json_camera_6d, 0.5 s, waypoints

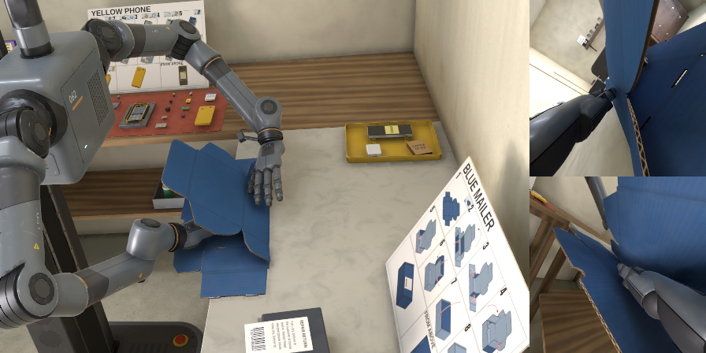R -122 166 1456, 35 59 73, 71 -67 20, 28, tips 58 103 74, 33 143 96, 6 152 102, -22 143 98. L 26 50 1520, 30 92 24, 21 -31 93, 26, tips 54 -105 74, 33 -142 96, 6 -153 102, -22 -144 97. Base. Camera 1686, -10 -83 -55
{"right": {"position": [-0.122, 0.166, 1.456], "rotation": [-0.613, -0.449, 0.650, 0.710, -0.674, 0.203], "gripper": 0.028, "thumb": [0.058, 0.103, 0.074], "index": [0.033, 0.143, 0.096], "middle": [0.006, 0.152, 0.102], "ring": [-0.022, 0.143, 0.098]}, "left": {"position": [0.026, 0.050, 1.520], "rotation": [-0.931, 0.226, 0.287, 0.211, -0.306, 0.928], "gripper": 0.026, "thumb": [0.054, -0.105, 0.074], "index": [0.033, -0.142, 0.096], "middle": [0.006, -0.153, 0.102], "ring": [-0.022, -0.144, 0.097]}, "base": [0.000, 0.000, 0.000]}

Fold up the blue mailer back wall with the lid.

{"right": {"position": [-0.122, 0.173, 1.457], "rotation": [-0.609, -0.462, 0.645, 0.726, -0.652, 0.218], "gripper": 0.026, "thumb": [0.058, 0.103, 0.075], "index": [0.033, 0.143, 0.096], "middle": [0.006, 0.148, 0.108], "ring": [-0.021, 0.136, 0.105]}, "left": {"position": [0.031, 0.049, 1.519], "rotation": [-0.957, 0.167, 0.236, 0.178, -0.306, 0.935], "gripper": 0.030, "thumb": [0.063, -0.101, 0.074], "index": [0.033, -0.142, 0.097], "middle": [0.006, -0.153, 0.102], "ring": [-0.021, -0.144, 0.098]}, "base": [0.000, 0.000, 0.000]}
